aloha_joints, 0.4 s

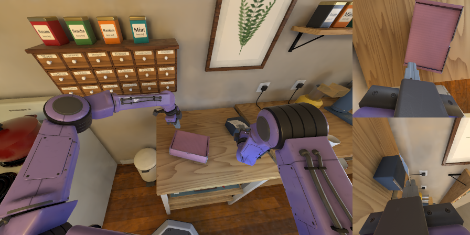R joints 120 -10 -11 107 -146 -76 119, 647 -313 138, 97 -19 -15, 16 4 99, 0. L joints 111 22 58 79 -40 -67 -35, 597 66 151, 11 -25 -96, -98 11 -14, 0. Torso joints 784. Base. Camera 132 11 665, 72 10 -69, 13 -99 0
[1.941, 0.392, 1.004, 1.376, -0.699, -1.166, -0.617, 0.00, 2.095, -0.179, -0.189, 1.863, -2.542, -1.329, 2.072, 0.00, 0.784, 0.000, 0.000, 0.000]

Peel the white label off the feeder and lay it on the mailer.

[1.942, 0.397, 1.004, 1.379, -0.699, -1.165, -0.619, 0.00, 2.159, -0.189, 0.235, 1.961, -2.022, -1.575, 1.777, 0.00, 0.783, 0.000, 0.000, 0.000]
